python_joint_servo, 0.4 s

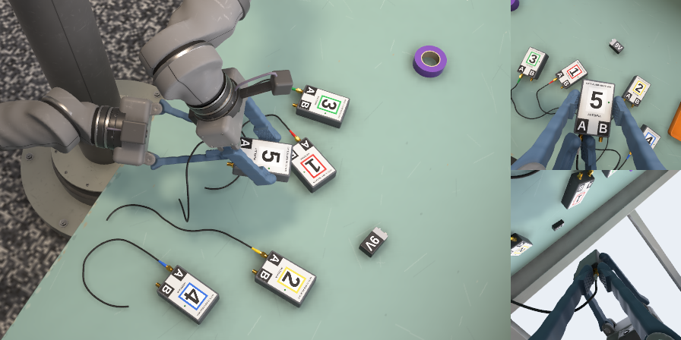R joints 11 28 -33 116 -162 26 -150, 575 -35 168, 77 63 -9, -52 70 49, 8. L joints 88 3 -93 72 104 -116 -32, 632 -9 174, 33 27 -91, 63 -78 0, 53. Camera 952 -343 1081, -31 31 -90, 69 72 1
right.servo_j([0.200, 0.494, -0.583, 2.019, -2.830, 0.446, -2.618])
right.gripper.move(0.008)
left.servo_j([1.534, 0.044, -1.620, 1.261, 1.817, -2.030, -0.567])
left.gripper.move(0.053)

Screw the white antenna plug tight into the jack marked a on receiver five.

right.servo_j([0.162, 0.434, -0.512, 2.020, -2.716, 0.497, -2.482])
right.gripper.move(0.007)
left.servo_j([1.534, 0.044, -1.620, 1.262, 1.817, -2.030, -0.567])
left.gripper.move(0.044)
